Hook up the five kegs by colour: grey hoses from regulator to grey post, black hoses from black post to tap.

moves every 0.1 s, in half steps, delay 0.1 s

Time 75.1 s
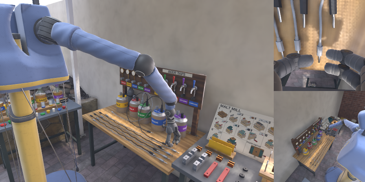C518 R573697527515598485570500572023t500477659i515522660m485521660e508536480

R496550501502498499500
R494556502
R498542501e493536533
R496522501
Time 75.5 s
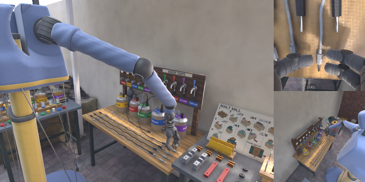C518 R573706527515598486569500572023t500477659i515522660m485521660e506543484

hold
hold
hold
hold
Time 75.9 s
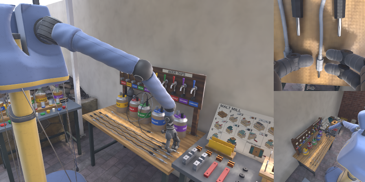C518 R572710527515598486569500572023t500477659i515522660m485521660e506544485

Rt500505500i500495500m500495500
hold
Ri500495500
Rt500503500i500495500m500495500
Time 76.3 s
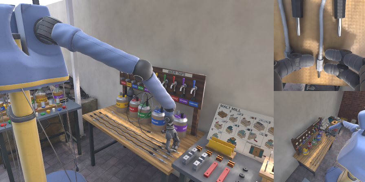C518 R573710527515598486569500572016t500480659i515519660m485518660e506544485

Rt500503500i500495500m500495500
Rt500503500i500495500
Rt500499500i500495500m500501500
Ri500495500m500501500
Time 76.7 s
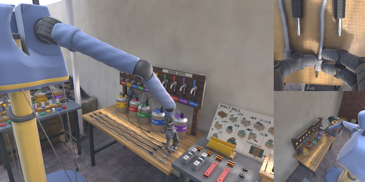C518 R572710527515598486569500572009t500483659i515513660m485514660e506544485

Ri500495500
Ri500495500
Rt500504498i500497499m500497499
Rt500514493i500491494m500490495
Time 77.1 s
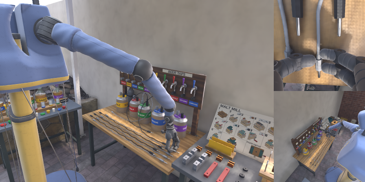C518 R573710527515598486569500572009t500481659i515509661m485515660e506544485

Rt500522486i500485489m500483490
Rt500524484i500481487m500480488
hold
Rt500524483
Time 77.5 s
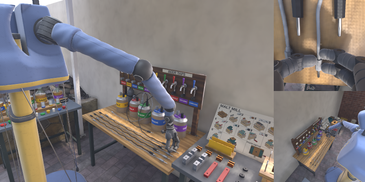C518 R572710527515598486569500572006t500484659i515508660m485514660e506544485

Rm500479488
Ri500481488
hold
hold
R498462501
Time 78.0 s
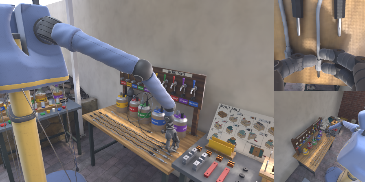C518 R572710527516598486569500572006t500484659i515508660m485514660e506544485

R496424501501500502500
R488396510503506503500e512442463
R475386522507512508500e509440462
R459390544514522512500e507452467
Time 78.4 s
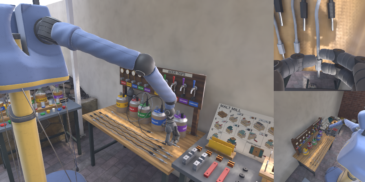C518 R571693529514598487571499570005t500484660i515508660m485514660e508535478

R445400560520532517500
R437408569523536520500
R437410569525536520500
R435410570526536517500
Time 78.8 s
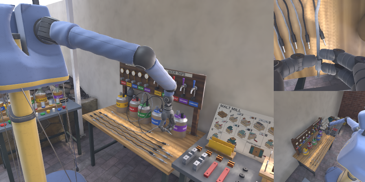C518 R559672542501600501586499552005t500484660i515508660m485514660e507525467

R433408570528536517500e484476446
R433410570531536514500e480480441
R434410572531538512500e478482442
R431416575532538509500
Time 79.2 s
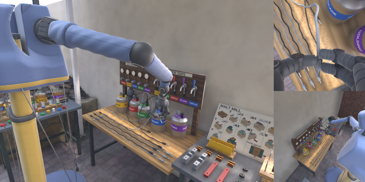C518 R545652558495597522597499526005t500484660i515508660m485514660e503520454

R429420582533538507500
R427432585535538504500
R426442593537538504500
R424456600537538499500e485512477
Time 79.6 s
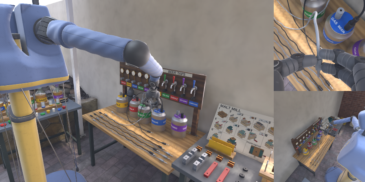C518 R530636576501589545600500497005t500484660i515508660m485514660e498518442

R427468599535536498500
R444480577527528498500
R463492551518518497500
R472496540513512496500
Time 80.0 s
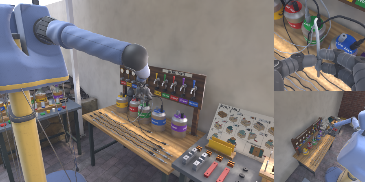C518 R517630595515578560596502474005t500484660i515508660m485514660e496522441

R474498537511512497500e490544503
R474498537511512497500e485554498
R472498540513514496500e487552504
R456498568519522492500e492568528
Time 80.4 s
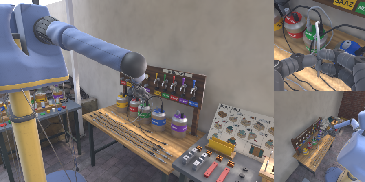C518 R512630604523573565594502465005t500484660i515508660m485514660e495531442

R437500596524530489500e493596554
R438500598523530487500e490604566
R444502586521526487500e485602567
R450500576519526488500e478602571
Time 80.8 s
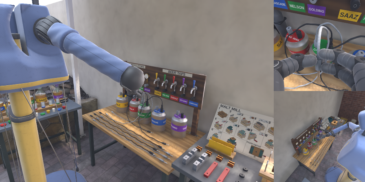C518 R501630623541560569585502447005t500484660i515508660m485514660e494549454

R452500569517524487500e469608576
R456502563515520487500e452620575
R460502560515520487500e444622584
R460502560514520485500
